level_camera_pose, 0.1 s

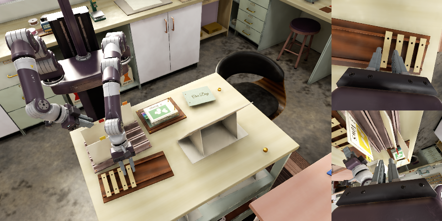R -372 775 666, 53 78 32, -34 -15 93, 13. L -218 951 536, 14 93 -35, -93 1 -36, 30. Base. Camera 1011, -4 73 68, 100 6 0
R407694416553578532466485593013 L446738384514593465407501464030 B500500500

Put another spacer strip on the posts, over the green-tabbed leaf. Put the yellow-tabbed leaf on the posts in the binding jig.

R406694409548584525460495592013
